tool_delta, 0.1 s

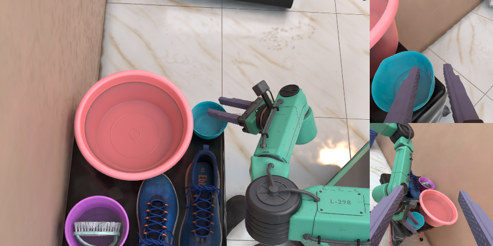R 349 809 645, -67 18 -72, -72 -40 56, 80. L 130 1164 532, -67 60 44, 63 14 77, 34. Camera 1558, 4 92 39, 100 -4 0

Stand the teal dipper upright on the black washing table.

R500500500500500500500 L504499480
